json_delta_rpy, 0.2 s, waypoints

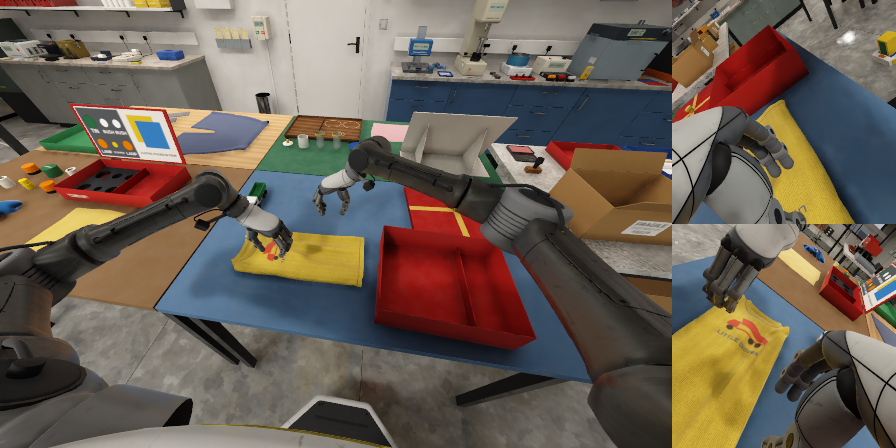R 660 104 134, 0 0 -100, -1 100 0, 45, tips 14 20 134, 24 81 135, 6 82 135, -11 82 132. L 503 259 102, 0 0 -100, -1 100 0, 45, tips 14 -20 134, 25 -81 135, 7 -81 135, -11 -82 131. Base. Head 9 46. Camera 136 14 625, 69 10 -72, 15 -99 0

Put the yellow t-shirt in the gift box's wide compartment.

{"right": {"position": {"x": -9.3, "y": 25.6, "z": -12.7}, "rotation": {"roll": 0.1, "pitch": -0.2, "yaw": 0.0}, "thumb": {"thumb_x": -0.4, "thumb_y": -0.2, "thumb_z": 0.0}, "index": {"index_x": 0.0, "index_y": 0.1, "index_z": 0.0}, "middle": {"middle_x": 0.0, "middle_y": 0.1, "middle_z": 0.0}, "ring": {"ring_x": 0.0, "ring_y": 0.1, "ring_z": 0.0}}, "left": {"position": {"x": -1.9, "y": -15.5, "z": -5.1}, "rotation": {"roll": -0.1, "pitch": -0.1, "yaw": 0.0}, "thumb": {"thumb_x": 0.1, "thumb_y": 0.3, "thumb_z": 0.0}, "index": {"index_x": 0.0, "index_y": 0.4, "index_z": 0.0}, "middle": {"middle_x": 0.0, "middle_y": 0.4, "middle_z": -0.1}, "ring": {"ring_x": 0.0, "ring_y": -0.1, "ring_z": 0.0}}, "head": {"pan": -0.1, "tilt": 0.0}}
